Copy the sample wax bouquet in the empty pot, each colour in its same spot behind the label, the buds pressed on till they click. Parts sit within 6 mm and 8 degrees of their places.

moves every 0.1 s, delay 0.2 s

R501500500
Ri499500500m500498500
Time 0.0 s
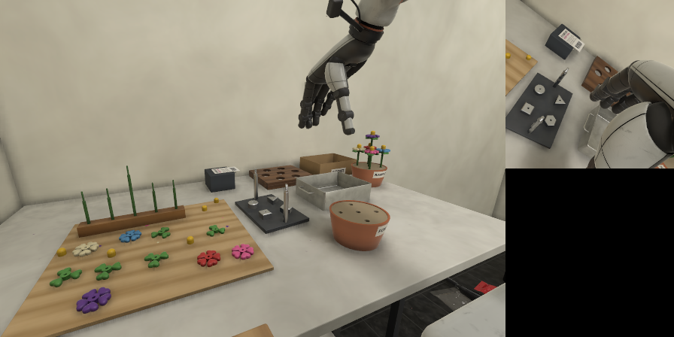C515 R542512395500600500461500592136t521485675i530648677m506649678r482650673l460647646e609429277

Ri497500500m500473498r500485502l500497502
Ri494500500m501437479r501441491l502469509
Ri493500499m502423446r502416458l509424494
Rm503445439r503429424l511414454
Rm502477457r501468434l507445436
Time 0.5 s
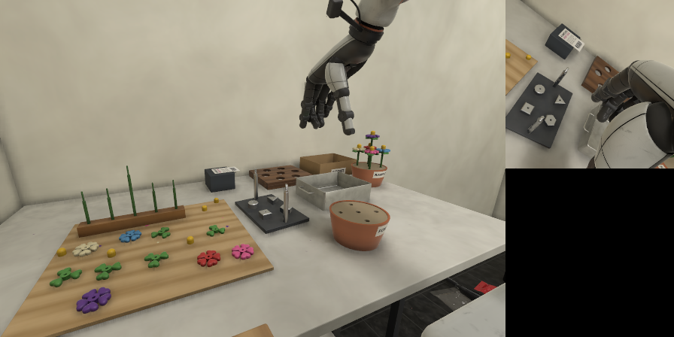C515 R542512395500600500461500592118t521485675i525648677m506600666r483608670l461626654e609429277

R500499500r501494465l501486451
Rm500498491l499502478
Ri499501500m500500493r501500498l501501492
R500500496500501501500t500506501i500496500l501500495
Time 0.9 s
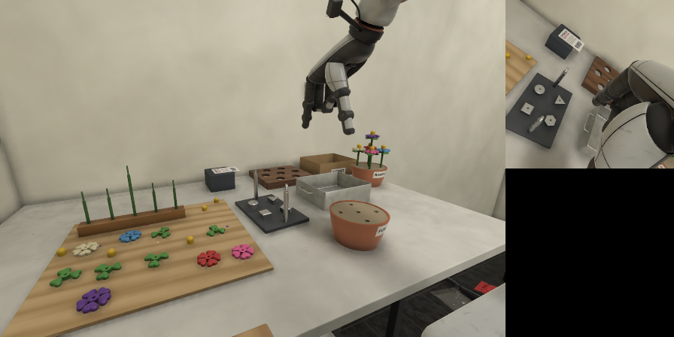C515 R542512395500600500461500592097t521484675i522643678m509562612r485556596l469555591e609429277

R499499490499503501500t500511501i500490500l501500498
R498499479498507502500t500513501i500488500
R496499467496511503500t500513500i500489500
R494499458495513503500t500512500i500488500
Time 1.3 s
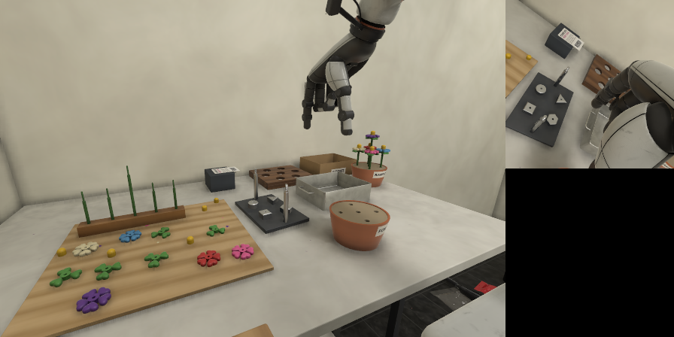C515 R542511392498600499465501594084t522493676i522635678m509562605r486557594l470555585e610429276

R493499453494515504500t500512500i500488500
R493499451494515504500t500513500i500489500
R493499449493515504500t500512500i500488495
R492500449493516504500t500510499i500488488
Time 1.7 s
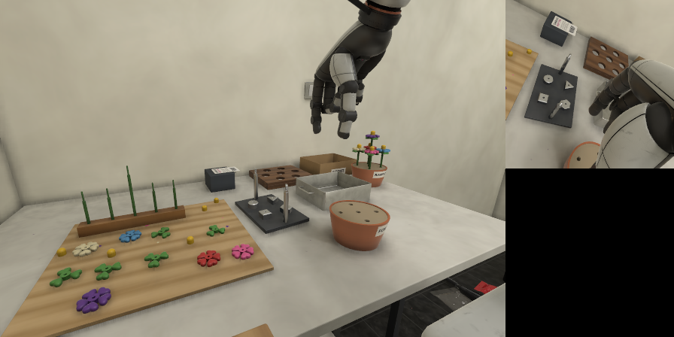C515 R539511373491599493485505599061t522508677i522620678m509562605r486557594l470555585e620432268

R492500450493516504500t500509494i501488481
R492500450492515504500t500510487i502489484
R492500449491515504500t501509484i502490491
R492500448492515504500t500503491i502490497
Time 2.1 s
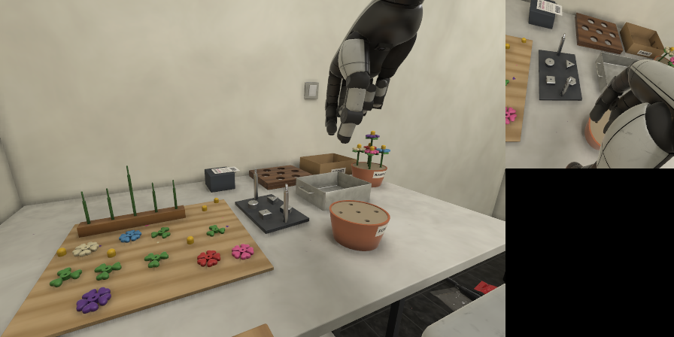C515 R536511350482598490510512599038t522523673i522603662m509562605r486557594l470555585e635437268

R492500449492515504500t501505490i501494499
R492500449491515504500t501510494i500495500
R492501449491515504500t502511495i500496500
R492501448492515504500t501509498i500496500
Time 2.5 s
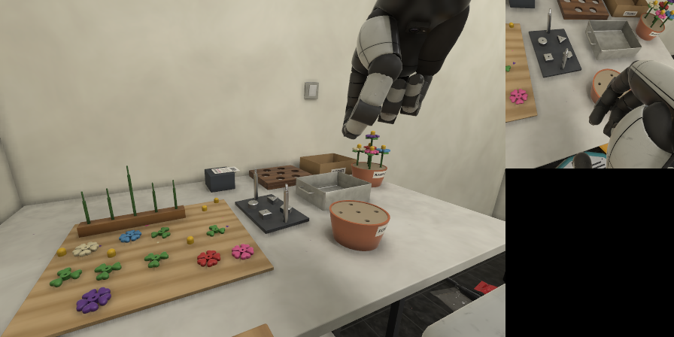C515 R533511328472595487532522592024t523531658i525593656m509562605r486557594l470555585e645440279

R492500448492515504500t501504500
R492500448491515504500
R492501448491515505500t500501500
R493500450492514504500t500503500
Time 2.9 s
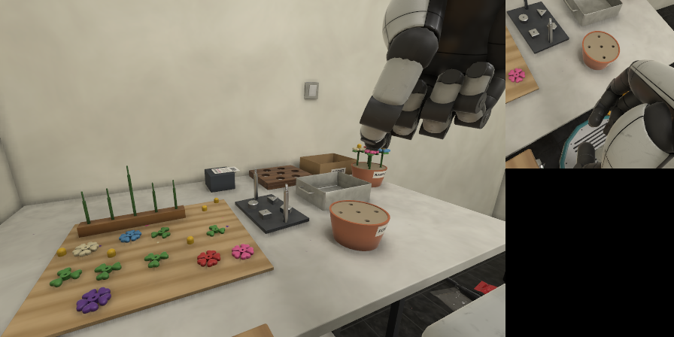C515 R530510305462591487552533579012t524542655i525589657m509562605r486557594l470555585e644439294

R494500454492513504500t500499499i500498499r500501499
R495500464493510503500t500502498i501495498m500500498r500501497l501500498
R497500476495506502500t500501499i500499499m500500501r500500499l501500500
R499500488496503501500t501505499i501497499m500500498r500500498l500500498
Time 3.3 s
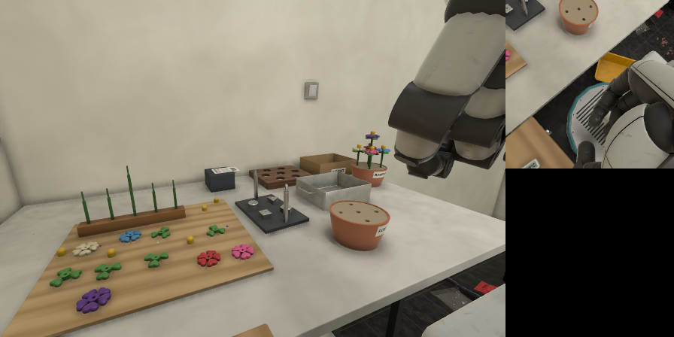C515 R527511284453588489565543563011t524543654i525589656m509562605r486557594l470555585e635435303

R500500496t500501501i499502501m500500502r500500501l500500501
Rr500500501
Ri499502501
hold
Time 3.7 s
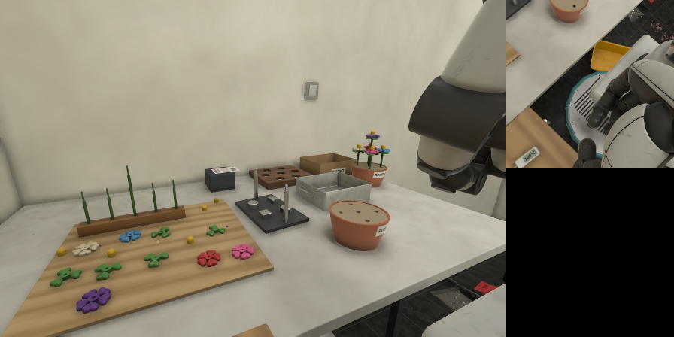C515 R526511280451587489568545558007t525546654i525587656m509561604r486557593l470555584e632434304

R501499504500498500500
R502499509501497499500
R504499519502494498500
R505500531504490496500
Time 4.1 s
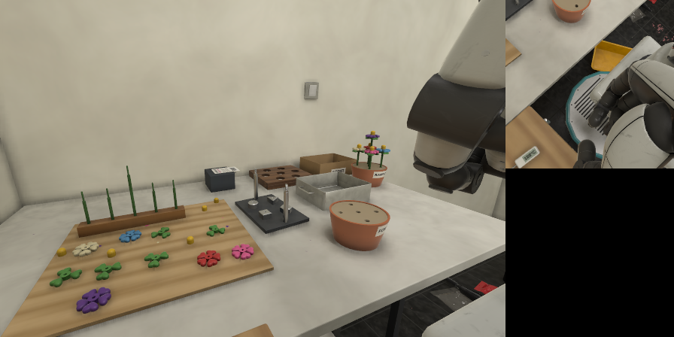C515 R526510281452587487566545559009t524545654i525589657m509561605r486557594l470555585e633434304

R506500540505487495500
R507499545506486495500
R508499547506485495500
R507499548507485494500
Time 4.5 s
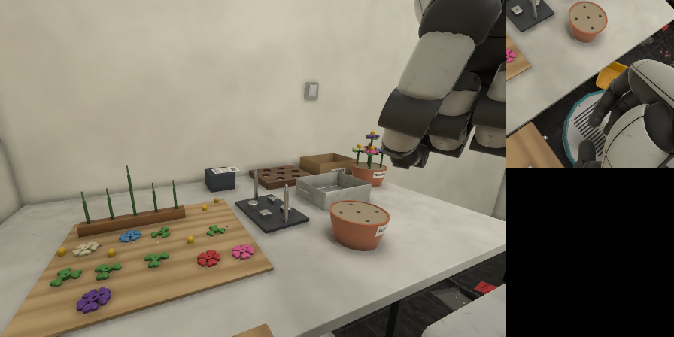C515 R529511297461590484556537574009t524545654i525589657m509561605r486557594l470555585e640437298

R507499547508485494500
R507500547508485495500
R508500547508485495500
R507499546508486494500
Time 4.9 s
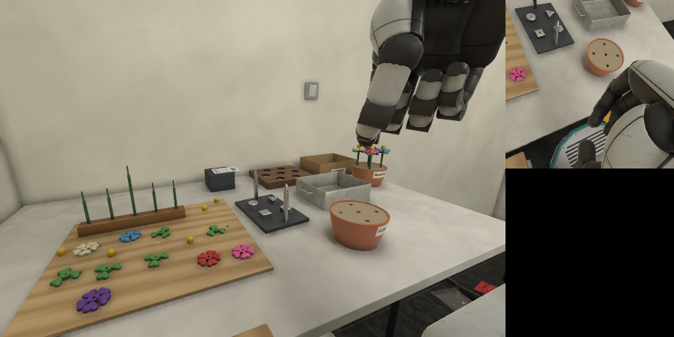C515 R531511315471594483540528587009t524545654i525589657m509561606r486557594l470555585e643438290

R507499547508485494500
R507500547507485495500
R508500547508485495500
R508499547508485495500
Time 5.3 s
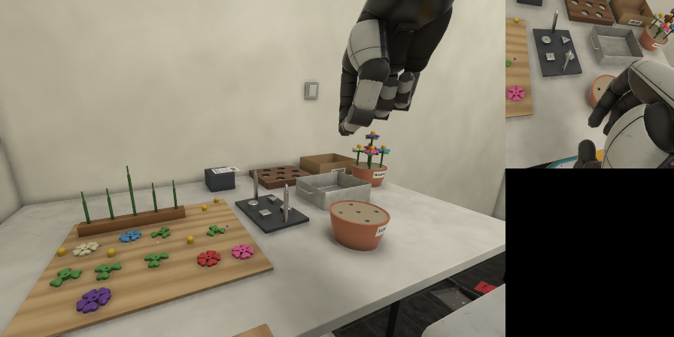C515 R534511335482597486520518596009t524545654i525589657m509561606r486557594l470555585e641438278

R508499546508485495500
R507500546508486495500
R507500544508486496500
R507500540507487496500
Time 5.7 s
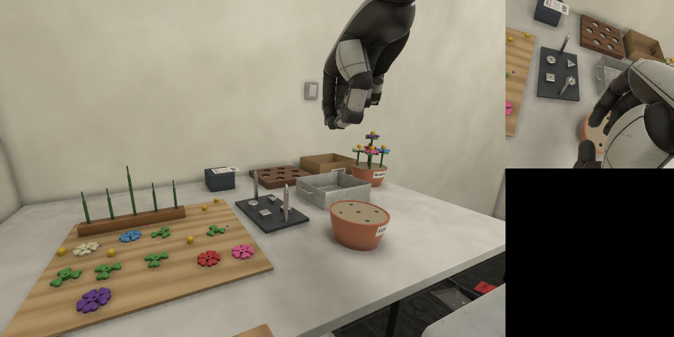C515 R537511356493599491497509600009t524545654i525589657m509561606r486557594l470555585e633436270

R506499531506490497500
R504499520505494498500
R502499511504497499500
hold
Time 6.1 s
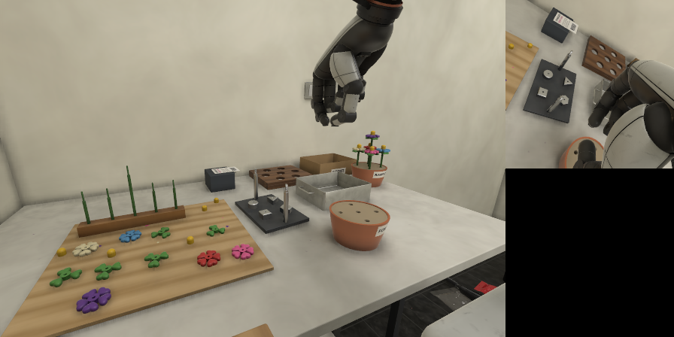C515 R540511372500600498480502598009t524545654i525589657m509561606r486557594l470555585e623433269

R501500501
hold
hold
R500497500
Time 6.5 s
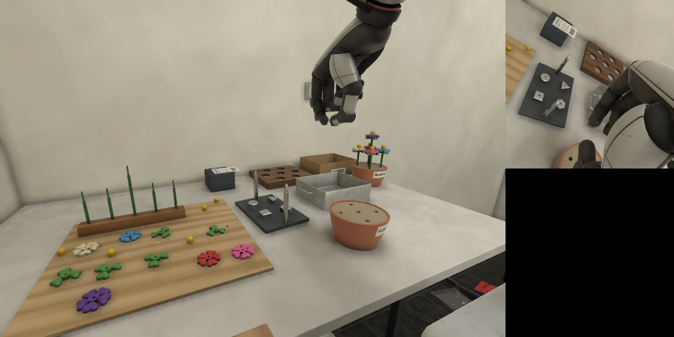C515 R540511374500600500478500598009t524545654i525589657m509561606r486557594l470555585e622433269

R500490500e500491500
R500481500e500482500
R501476500e500479499
R501477500e500480499
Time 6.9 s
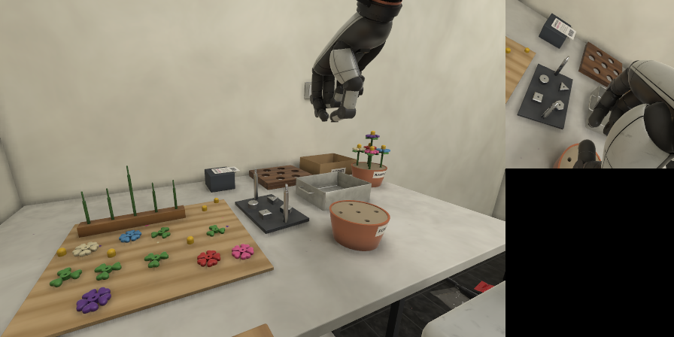C515 R540508374500600500478500598009t524545654i525589657m509561606r486557594l470555585e623432268

R501478500e500480500
R500484500e499479500
Re499487501
hold
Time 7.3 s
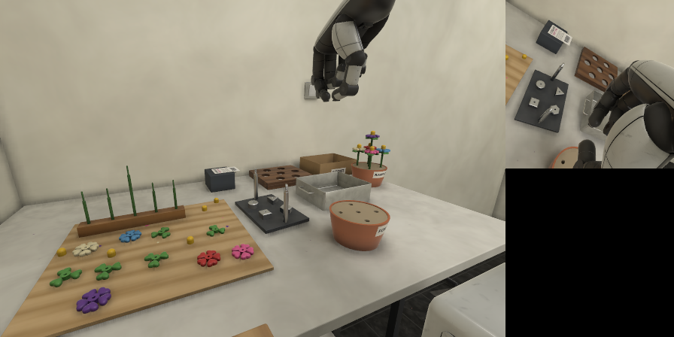C515 R540498374500600500478500598009t524545654i525589657m509561606r486557594l470555585e623423268

hold
hold
hold
hold
B500500506
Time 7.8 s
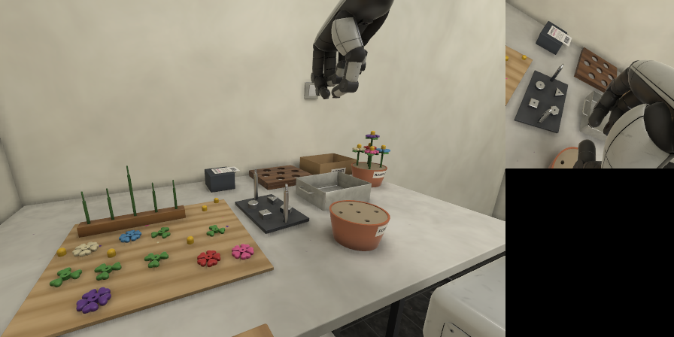C515 R540497374500600500478500598009t524545654i525589657m509561606r486557594l470555585e623419269

B500500516
B500500527
B500500538
B500500548
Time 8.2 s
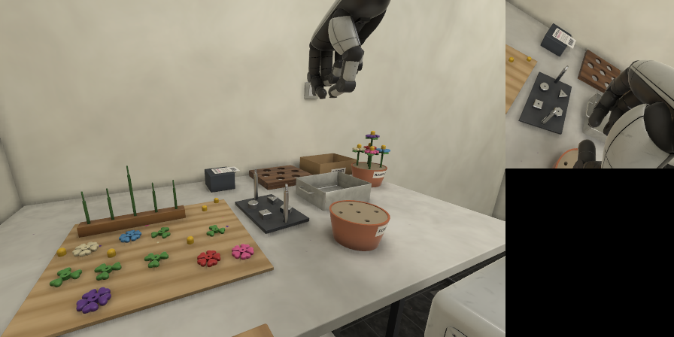C515 R537497371500600500475500597009t524545654i525589657m509561606r486557594l470555585e623419269

B500500556
B500500564
B500500570
B500500574
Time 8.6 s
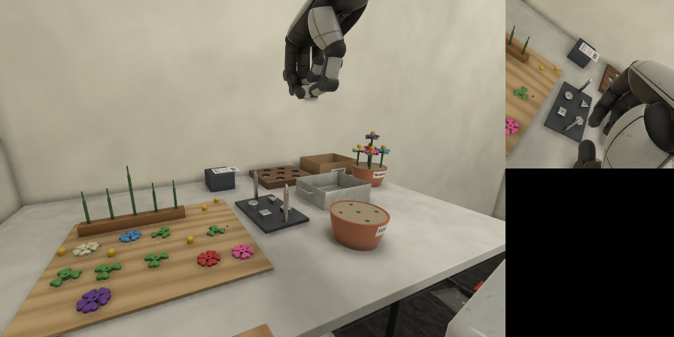C515 R523497359500600500460500592009t524545654i525589657m509561606r486557594l470555585e624419271

B500500576
B500500577
B500500576
B500500573
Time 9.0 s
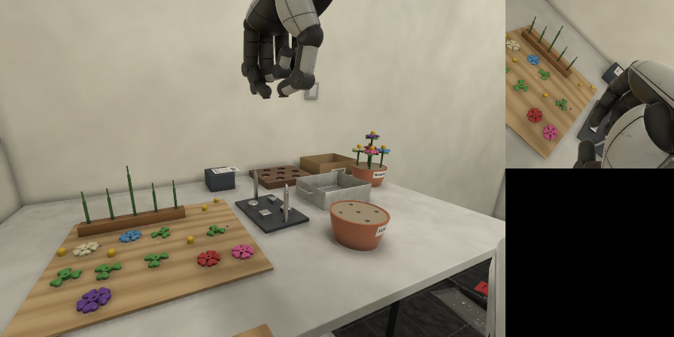C515 R506497338500600500441500580009t524545654i525589657m509561606r486557594l470555585e625419275

B500500569
B500500563
B500500555
B500500547
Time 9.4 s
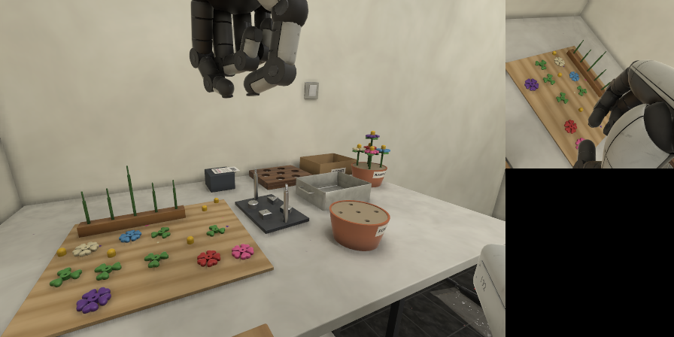C515 R496497315500600501424500566009t524545654i525589657m509561606r486557594l470555585e625419279

B500500537
B500500525
B500500514
hold
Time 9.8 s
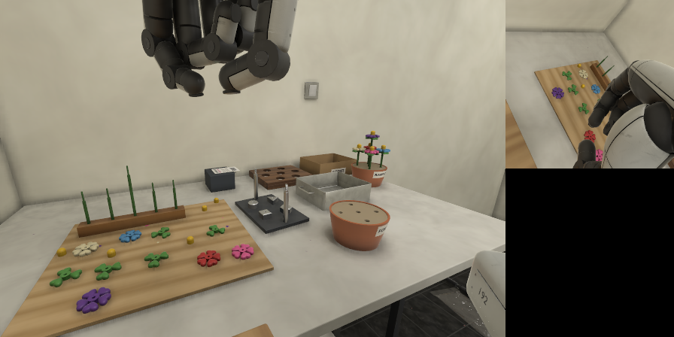C515 R492497299500600501417500555009t524545654i525589657m509561606r486557594l470555585e624419282

hold
hold
hold
B508496500
B521489500
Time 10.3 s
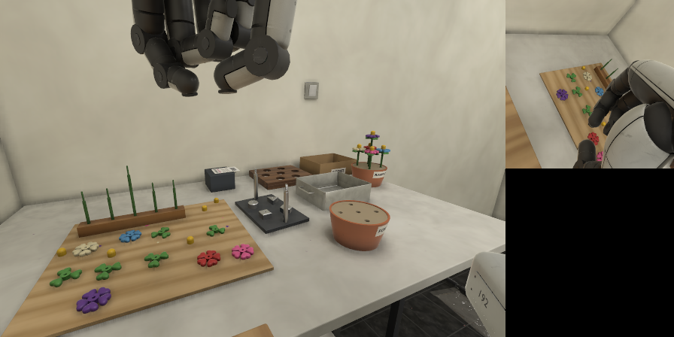C515 R491497298500600500416500554009t524545654i525589657m509561606r486557594l470555585e624419282

B533483500
B536482500
B529485500
B516492500
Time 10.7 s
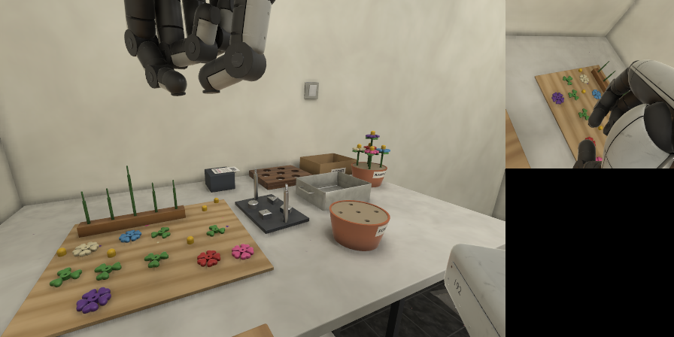C515 R486497305500600501416499554009t524545654i525589657m509561606r486557594l470555585e618419289

hold
hold
hold
hold
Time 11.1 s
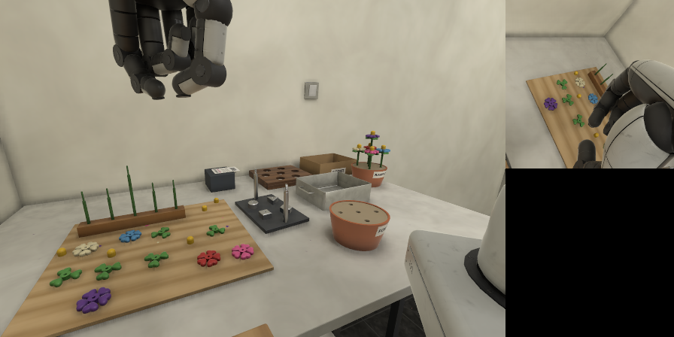C515 R479497312500600500416500554009t524545654i525589657m509561606r486557594l470555585e612419296

R495500506
R490500511
R481500519500501501500
R473499528
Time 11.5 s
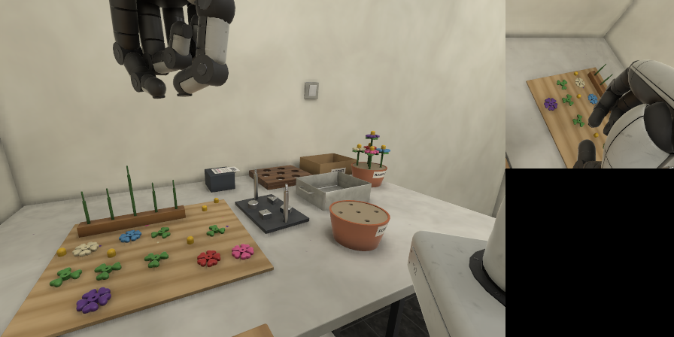C515 R479497312500600500416500554009t524545654i525589657m509561606r486557594l470555585e611419296

R467501534501501501500
R464502537502502502500
R464505537502502503500
R464508537
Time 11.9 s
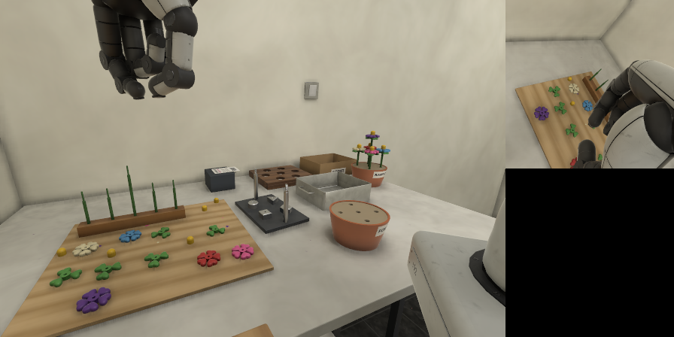C515 R467497323500600500416500555009t524545654i525589657m509561606r486557594l470555585e598415294

R465513537502502503500
R465517536
R467522534503502503500
R469525533503502504500
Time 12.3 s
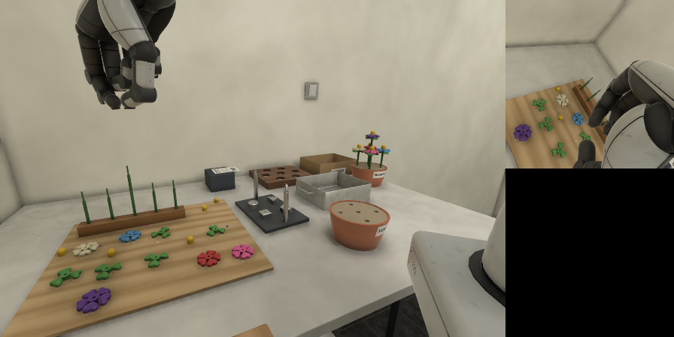C515 R450501339498600501418498557009t524545654i525589657m509561606r486557594l470555585e579414297

R471529531
R472532530502501503500
R473535528502502503500
R475535526502502504500
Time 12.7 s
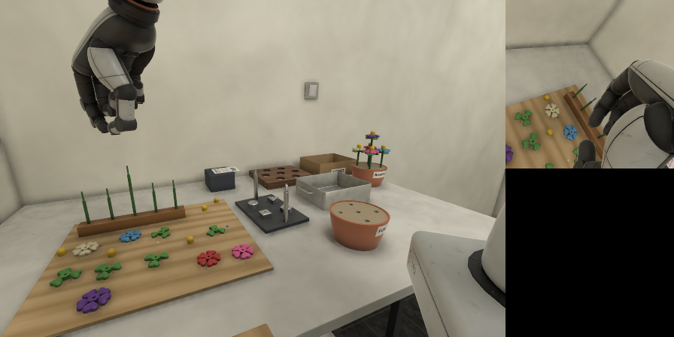C515 R435513353496600503419495558009t524545654i525589657m509561606r486557594l470555585e560417304

R477533524
R480529522502501503500
R486521516
R492512509502501502500
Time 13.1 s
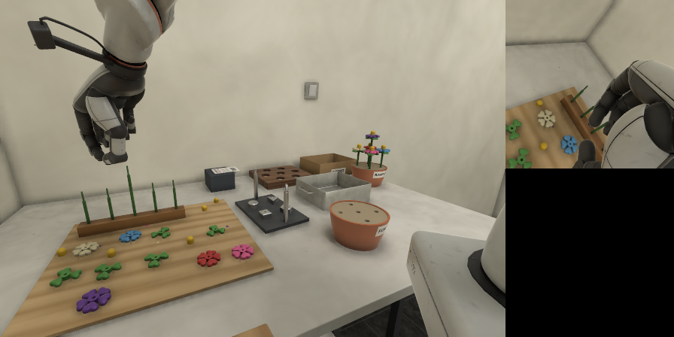C515 R423528364494600504420493559009t524545654i525589657m509561606r486557594l470555585e544423312

R497504504
hold
hold
hold
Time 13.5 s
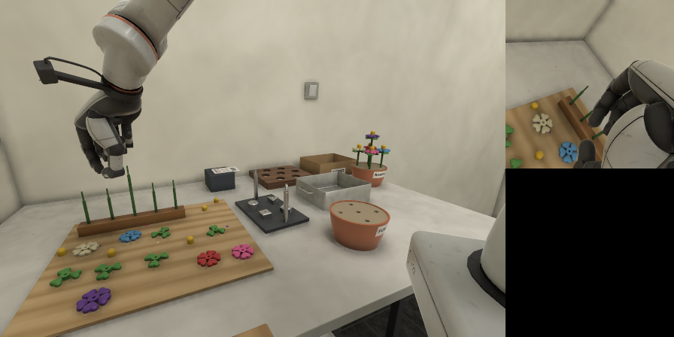C515 R418535369493600506421491560009t524545654i525589657m509561606r486557594l470555585e538427315

hold
hold
R502498500
hold
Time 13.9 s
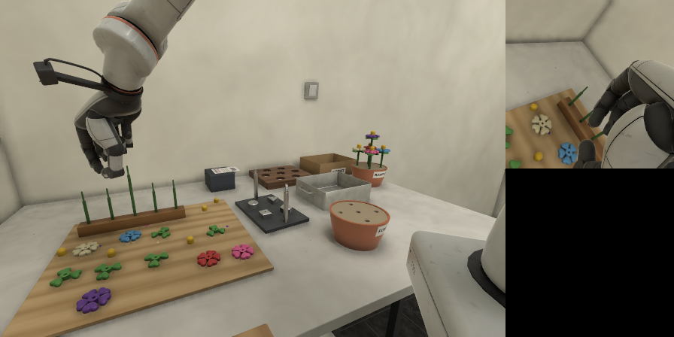C515 R418535369492599506421490560009t524545654i525589657m509561606r486557594l470555585e538427315

hold
R501499499
hold
R500499501
R496499505
R490499510
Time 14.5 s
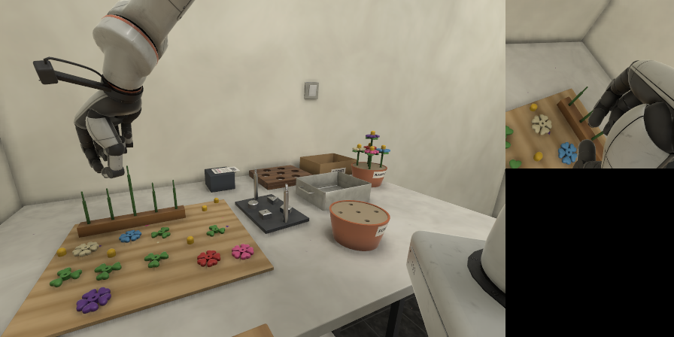C515 R418535369492599506421490560009t524545654i525589657m509561606r486557594l470555585e538427314

R480500519
R471502527
R465505533
R462507536
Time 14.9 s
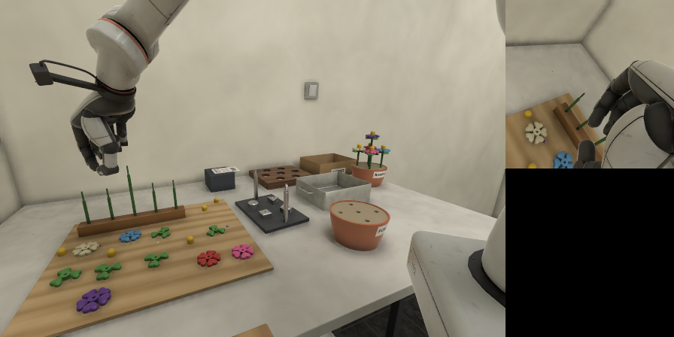C515 R411535375493600506421490560009t524545654i525589657m509561606r486557594l470555585e534431317

R462511535
R463514534
R468517531
R472518527501501502500
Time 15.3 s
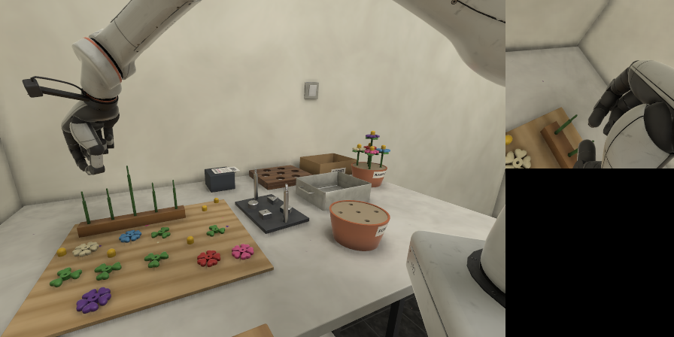C515 R394540389494600505420492560009t524545654i525589657m509561606r486557594l470555585e519447326

R479515520
R487511514501500502500
R493506508
hold
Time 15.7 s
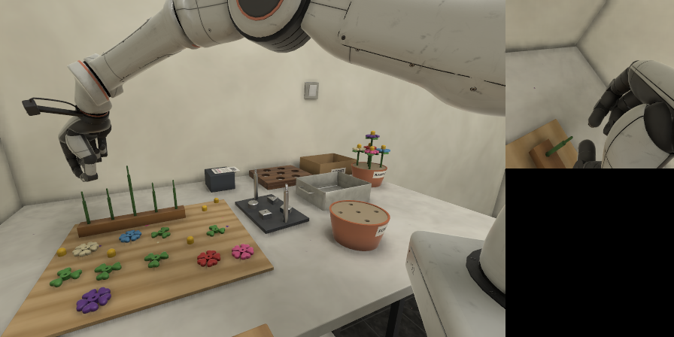C515 R382547399494600505421492560009t524545654i525589657m509561606r486557594l470555585e508468334

hold
hold
R501500500
R500505498
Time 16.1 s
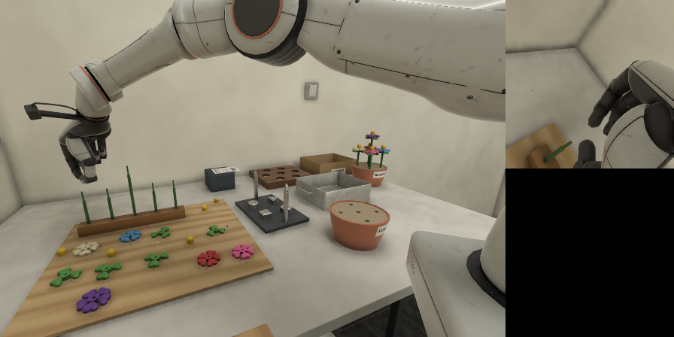C515 R381548400492600505421491560009t524545654i525589657m509561606r486557594l470555585e507473335

R499512496
R499521495
R499527496
R500528498500500500500
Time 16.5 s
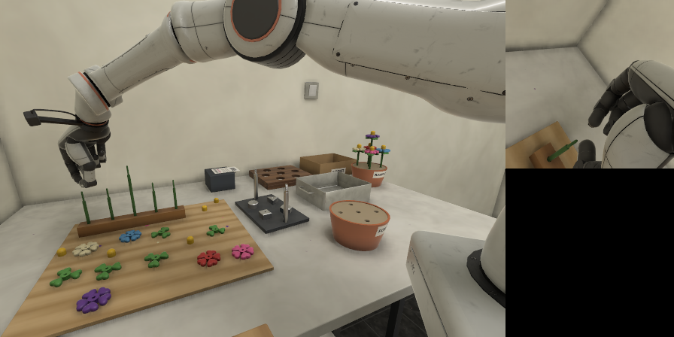C515 R380552399492600506421491560009t524545654i525589657m509561606r486557594l470555585e507474335

R501527499
R501520500
R501512500
R501504500
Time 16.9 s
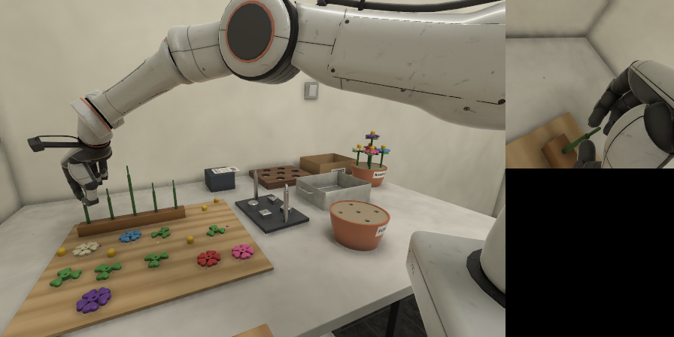C515 R380565399493600505421491560009t524545654i525589657m509561606r486557594l470555585e505479335

hold
hold
Rt500503500i500497500
Rt500506500i501495500
Ri501495500
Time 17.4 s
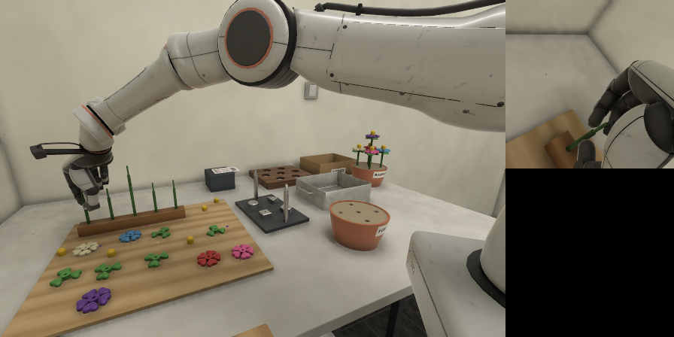C515 R380567399493600506421491560008t524545654i525589657m509561606r486557594l470555585e504481335

Ri501495500
Rt500502500i500495500
Rt500502500i500495500
Rt500503500i500495500
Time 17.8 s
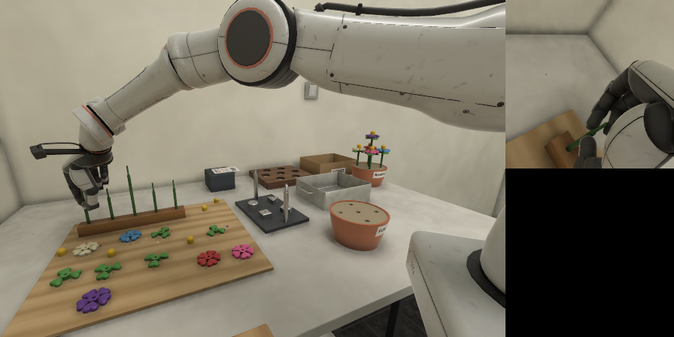C515 R380567399493600506421491560001t524550654i526583657m509561605r486557594l470555585e504481335

Rt500503500i501494500
Rt500504500i501494499
Rt500501499i500498498m500501499l500500499
Rt500503498i500497497m500500496r500500496l501501496
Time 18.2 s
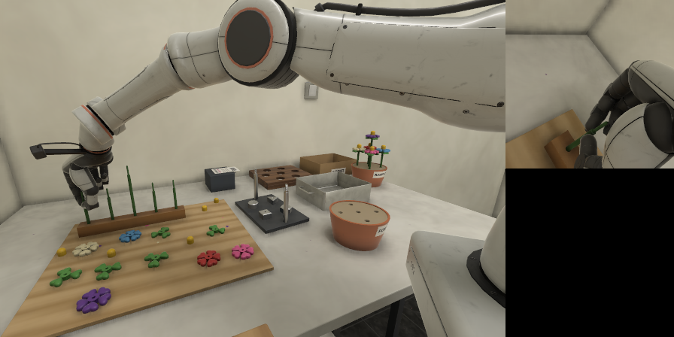C515 R380567399493600506421491560000t524552655i526578658m509561605r486557594l470555585e504481335

Rm500499495
Rt501504498i501496498m500500495r500500496l501501496
Rm500500495r500500496l501501496
hold
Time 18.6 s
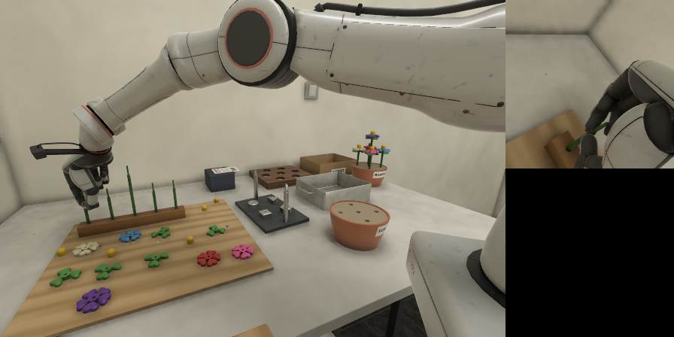C515 R380567399493600506421491560000t524553654i526578657m509561601r486557590l470556581e504481335

Rm500500496r500501496l500501497
Rm500500496r500501496l500501497
R501498500
R501493500m500501497r499501497l500501498
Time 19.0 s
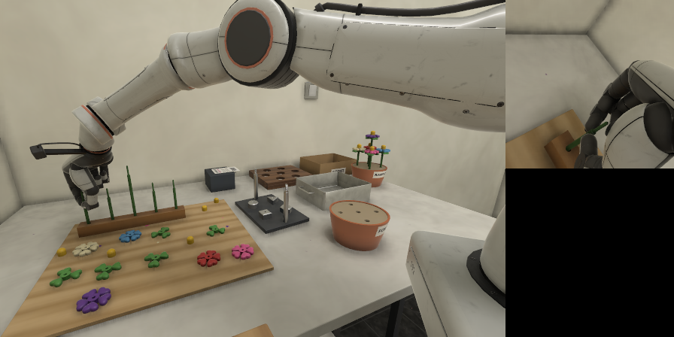C515 R380567399493600506421491560000t524553654i526578657m509562596r486557585l470557577e504481335

R501486499
R502475499m500502498r499502498
R504468499
R513465499
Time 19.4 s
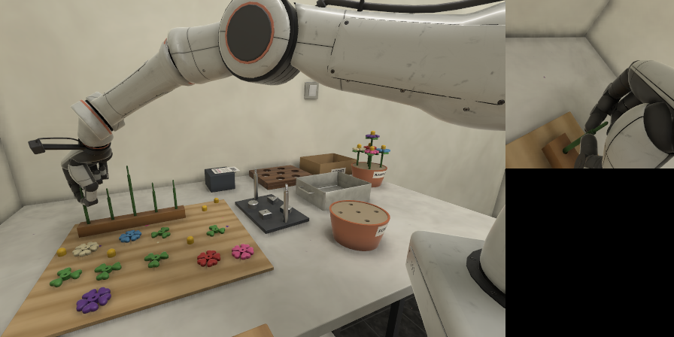C515 R380563399493600506421491560000t524553654i526578657m509563592r486558582l469559575e505479335

R523467499
R533467498
R541468497
R546470497
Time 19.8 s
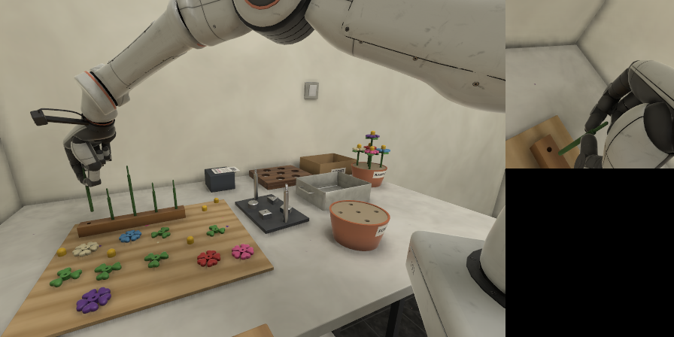C515 R387549398492599506421490560000t524553654i526578657m509564591r485559581l469559574e510466334

R548475497
R550482497
R552486497499499498500
R553490497
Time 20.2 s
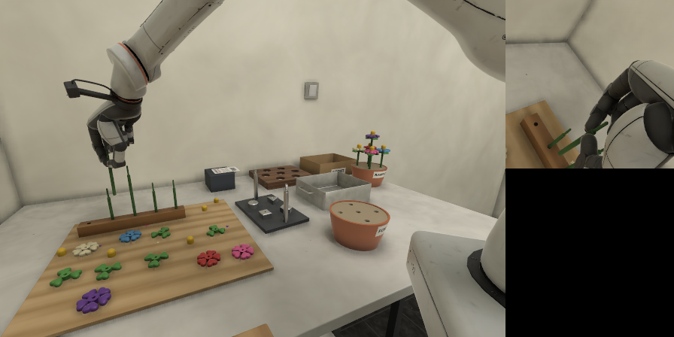C515 R406537398491599507421489560000t524553654i526578657m509564591r485559581l469559574e524444330

R553494497
R553497497
R553498497
R553499496
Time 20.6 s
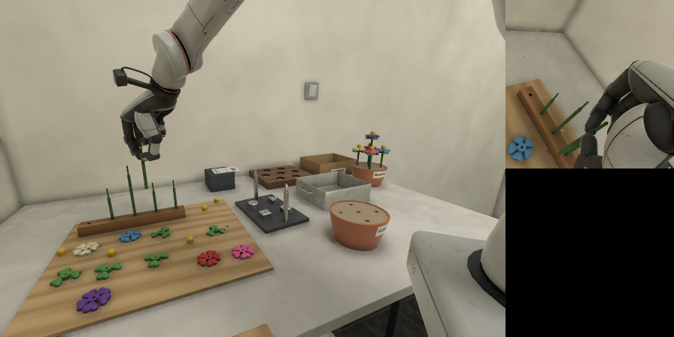C515 R429533397491599507420489560000t524553654i526578657m509564591r485559581l469559574e539430325

R553500496
R554500497
R554500497498499498500
R554500497
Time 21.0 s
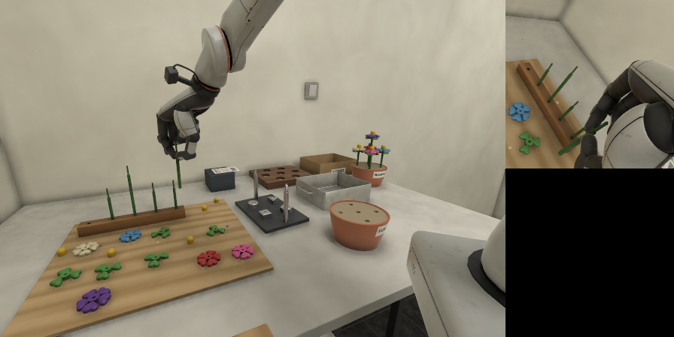C515 R452533396492599506420489560000t524553654i526578657m509564591r485559581l469559574e554421320

R554500497
R554500497
R555501497
R554502498
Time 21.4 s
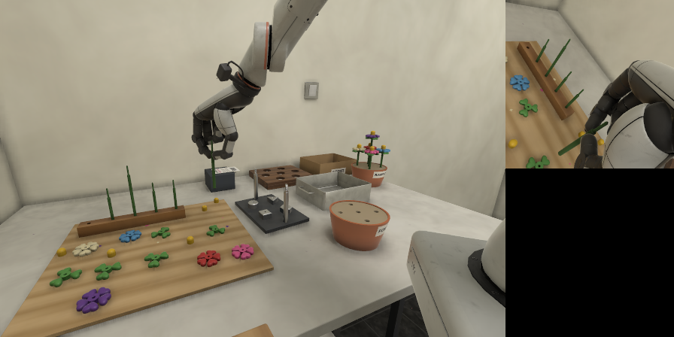C515 R476533395492600506420490559000t524553654i526578657m509564591r485559581l469559574e567417313

R554502497
R554501497
R555501497499499498500
R553502497
